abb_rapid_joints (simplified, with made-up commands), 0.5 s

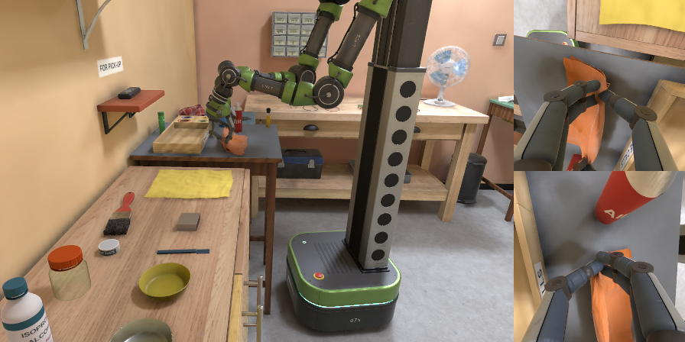R joints -20 16 85 158 84 19, 541 -118 896, -29 -24 -93, -96 13 27, 0, tips 0 -3 143, 12 4 144, -12 8 146. L joints -16 14 89 -7 -74 -167, 562 86 892, -18 1 -98, 98 -5 -18, 0, tips 0 6 143, 12 -7 145, -12 -6 145. Torso joints 699. Base. Camera 596 1343 1280, -12 -92 -38, -99 12 2
T_ROB_R: MoveAbsJ [-19.8,16.3,85.3,157.6,84.4,18.6], v10, fine, tool0;
T_ROB_R: g_MoveTo 0.0;
T_ROB_R: Set_thumb [0.0,-3.0,142.5];
T_ROB_R: Set_index [11.5,4.0,144.0];
T_ROB_R: Set_middle [-11.5,7.5,146.1];
T_ROB_L: MoveAbsJ [-16.5,14.3,88.6,-6.8,-74.2,-166.5], v10, fine, tool0;
T_ROB_L: g_MoveTo 0.0;
T_ROB_L: Set_thumb [0.0,6.3,142.7];
T_ROB_L: Set_index [11.5,-7.0,145.3];
T_ROB_L: Set_middle [-11.5,-6.2,145.0];
Set_torso [698.7];
Set_base [0.0,0.0,0.0];

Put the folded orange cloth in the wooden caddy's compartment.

T_ROB_R: MoveAbsJ [-12.5,21.1,85.2,159.0,75.6,20.5], v200, fine, tool0;
T_ROB_R: Set_thumb [0.0,7.1,137.5];
T_ROB_R: Set_index [11.5,-1.8,141.6];
T_ROB_R: Set_middle [-11.5,-3.1,141.8];
T_ROB_L: MoveAbsJ [-18.6,22.2,83.2,-9.8,-64.8,-165.5], v200, fine, tool0;
T_ROB_L: Set_thumb [0.0,-3.6,137.8];
T_ROB_L: Set_index [11.5,2.6,141.2];
T_ROB_L: Set_middle [-11.5,0.7,141.9];
Set_base [0.0,0.1,0.0];
